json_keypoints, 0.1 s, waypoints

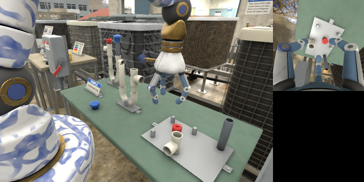R 422 -154 183, 0 2 -100, 94 -34 -1, 65, tips 0 -40 146, 35 21 146, -35 21 146. Base. Camera 12 -348 413, 72 55 -43, 61 -79 1
{"arm": {"points": [422.5, -156.2, 303.1, 382.2, -139.6, 183.5, 462.1, -168.2, 182.7], "thumb": [0.0, -40.1, 146.3], "index": [35.1, 20.7, 146.3], "middle": [-34.8, 20.6, 146.1]}, "base": [0.0, 0.0, 0.000]}

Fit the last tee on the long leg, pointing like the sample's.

{"arm": {"points": [411.2, -186.2, 286.5, 372.6, -165.1, 167.0, 448.6, -204.5, 166.1], "thumb": [0.0, -39.9, 146.4], "index": [34.8, 20.6, 146.2], "middle": [-35.0, 20.5, 146.1]}, "base": [-0.4, 0.0, -0.001]}
